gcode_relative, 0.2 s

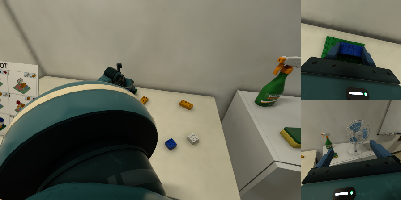R 456 -237 1160, 89 45 -7, 45 -84 30, 110. L 265 726 767, 45 50 -74, 74 -67 0, 62. Base. Head 62 38. Camera 70 76 1195, 37 70 -61, 88 -47 0

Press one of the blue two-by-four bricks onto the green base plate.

T2 G91 G1 X0.0 Y0.0 Z0.0 A0.0 B0.0 C0.0 S52.3
